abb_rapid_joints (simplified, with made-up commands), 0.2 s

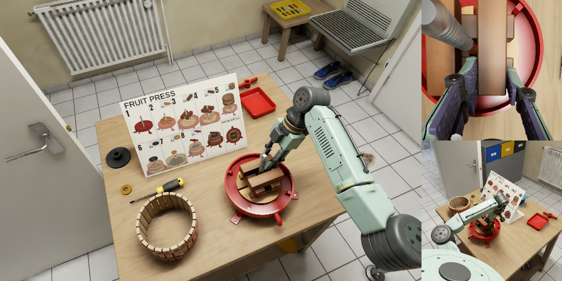R joints -68 107 79 99 -87 -101 -97, 739 214 151, 15 33 -93, 92 -40 1, 31. Torso joints 588. Base. Camera 532 647 857, 45 -41 -80, -71 -70 -4
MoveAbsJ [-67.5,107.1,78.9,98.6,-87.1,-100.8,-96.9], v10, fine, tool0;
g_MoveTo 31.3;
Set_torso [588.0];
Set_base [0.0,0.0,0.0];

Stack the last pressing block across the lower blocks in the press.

MoveAbsJ [-67.5,107.1,78.9,98.4,-87.2,-101.0,-96.8], v10, fine, tool0;
g_MoveTo 41.5;
Set_base [0.1,-0.2,0.0];
